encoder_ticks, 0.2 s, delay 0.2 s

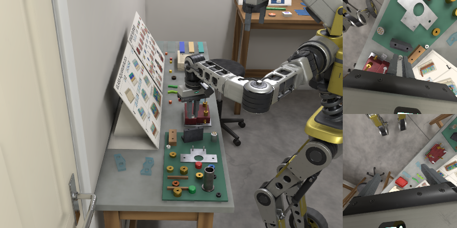R joints 132 7 -91 84 -49 98 -101, 339 36 363, 0 0 -100, 0 100 0, 110. L joints 61 91 -60 110 90 -90 -11, 346 446 117, 0 0 -100, 49 87 1, 14. Torso joints 417. Camera -366 1484 889, 53 -67 -52, -78 -62 1
3551,2130,1007,3006,1494,3158,902,110,2744,3081,1360,3295,3075,1019,1927,14,417

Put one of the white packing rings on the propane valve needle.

3551,2130,1008,3006,1494,3158,902,110,2775,2926,1399,3378,3053,923,2143,0,417
